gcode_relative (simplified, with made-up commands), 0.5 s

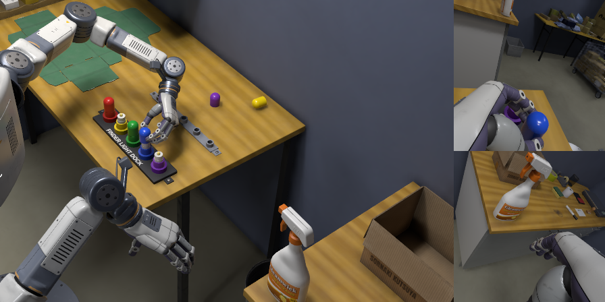R 565 -268 307, 0 0 -100, 100 0 0, 96, tips 15 -12 123, 21 106 124, 4 106 125, -13 107 122, -28 104 102. L 402 322 94, -58 -58 -57, -72 70 2, 27, tips 14 -25 124, 24 -67 125, 6 -67 125, -10 -43 56, -22 -42 51. Base. Camera 747 -1085 1393, -5 73 -69, 99 12 5

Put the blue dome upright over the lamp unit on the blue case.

T2 G91 G1 X0.2 Y0.0 Z-17.5 A0.0 B0.0 C0.0 S12.0
